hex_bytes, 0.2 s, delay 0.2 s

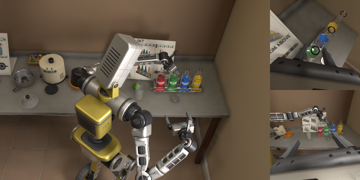R 314 1289 973, -18 16 97, 98 -7 19, 110. L 371 1408 1450, 53 80 28, 47 0 -88, 51. Base. Camera 1588, 5 75 66, 100 -6 0

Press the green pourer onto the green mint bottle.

8008008008008008000007EB7F06D180080080089D800800800
